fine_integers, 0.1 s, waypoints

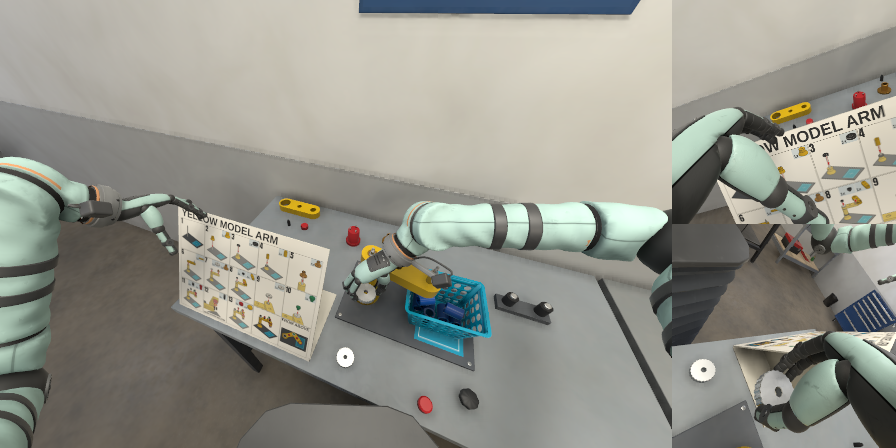R 357 -54 193, -1 0 -100, -16 99 0, 36, tips 14 15 104, 20 63 105, 5 64 105. L 419 309 309, -3 -42 -91, -100 9 0, 81, tips 13 10 103, 18 -89 104, 3 -90 105. Base. Head 2 40. Camera 115 3 632, 72 2 -70, 3 -100 0
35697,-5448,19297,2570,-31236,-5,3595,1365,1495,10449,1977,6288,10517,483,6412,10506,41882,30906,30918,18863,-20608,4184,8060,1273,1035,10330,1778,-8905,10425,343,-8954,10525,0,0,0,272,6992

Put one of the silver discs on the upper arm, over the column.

42132,-6558,25806,2610,-31232,-1,2159,1425,3902,9847,1877,5188,10317,483,5212,10206,41867,30888,30934,18879,-20637,4185,8060,1269,1033,10331,1783,-8904,10426,343,-8953,10525,0,-3,-4,275,6993
